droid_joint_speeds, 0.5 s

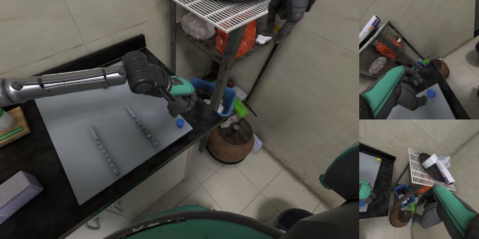R joints 29 98 -1 135 82 -78 54, 395 -302 1131, 0 0 -100, 99 -14 0, 11, tips 14 28 124, 15 65 125, 7 44 74, -10 41 66, -22 39 60. L joints 82 22 -96 102 62 -48 25, 413 -116 896, -1 0 -100, -45 90 0, 36, tips 15 -22 124, 23 -73 126, 6 -72 125, -10 -40 66, -21 -39 59. Torso joints 286. Base. Head -15 52. Camera 107 -20 1328, 53 -16 -83, -26 -97 2

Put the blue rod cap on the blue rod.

[0.02, 0.00, -0.03, 0.00, 0.00, 0.00, 0.00, 0.88, 0.000, 0.000, 0.000, 0.000, 0.000, 0.000, 0.000, 0.000, 0.000, 0.000, 0.000, 0.000, 0.000, 0.000, 0.000, -0.05, -0.03, -0.03, -0.05, -0.07, 0.04, 0.00, 0.63, 0.000, 0.000, 0.000, 0.000, 0.000, 0.000, 0.000, 0.000, 0.000, 0.000, 0.000, 0.000, 0.000, 0.000, 0.000, 0.000, 0.000, 0.000, 0.000, 0.00, 0.00]
